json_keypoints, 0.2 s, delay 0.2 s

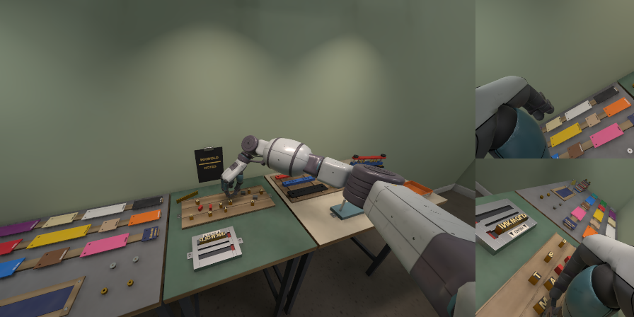R 780 -218 73, -1 2 -100, -12 99 2, 4, tips 21 41 154, 24 75 155, 9 54 89. L 560 378 477, 0 0 -100, -100 0 0, 119, tips 22 14 152, 30 -130 154, 6 -130 154. Camera 211 -33 596, 82 -31 -48, -35 -94 0
{"right": {"points": [780.4, -220.6, 193.2, 781.1, -230.2, 73.0, 778.3, -206.6, 73.4], "thumb": [21.3, 40.6, 153.6], "index": [23.7, 75.1, 154.9], "middle": [9.0, 54.4, 89.0]}, "left": {"points": [560.7, 377.7, 597.4, 490.9, 378.0, 477.6, 629.9, 378.0, 477.2], "thumb": [21.5, 13.6, 151.9], "index": [29.9, -129.6, 153.6], "middle": [5.8, -130.2, 154.5]}}

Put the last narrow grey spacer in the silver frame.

{"right": {"points": [697.6, -176.9, 194.1, 706.2, -186.6, 74.3, 693.4, -171.3, 73.8], "thumb": [21.4, 42.7, 152.9], "index": [23.8, 72.9, 154.2], "middle": [8.9, 54.3, 89.0]}, "left": {"points": [560.6, 378.1, 597.6, 490.9, 378.4, 477.8, 629.9, 378.3, 477.5]}}
